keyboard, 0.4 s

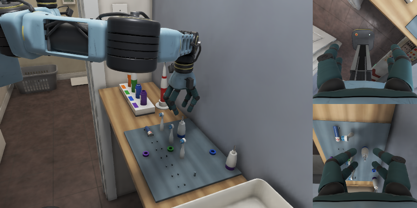R 89 380 671, 0 100 0, 91 0 41, 35, tips 19 -25 131, 19 25 131, -19 25 131, -19 -25 131. L -348 217 786, 0 100 0, 83 0 -56, 112, tips 19 66 131, 19 -66 131, -19 -66 131, -19 66 131. Base. Camera 494, 1 48 88, 100 -2 0

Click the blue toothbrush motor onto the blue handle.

R> d1 f19 s1
